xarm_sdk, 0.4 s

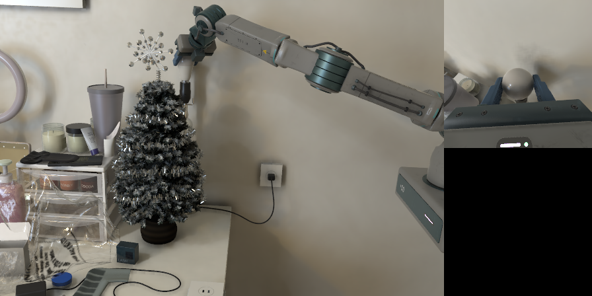R 815 -292 504, 40 -71 -58, -87 -49 -1, 55. Camera 622 1154 668, 4 -96 -29, -100 -6 4
arm.set_servo_cartesian([815.5, -291.5, 504.4, -179.2, -54.6, -61.4])
arm.set_gripper_position(422)

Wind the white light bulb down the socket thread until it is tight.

arm.set_servo_cartesian([815.3, -291.7, 502.3, -180.1, -54.8, -63.0])
arm.set_gripper_position(507)
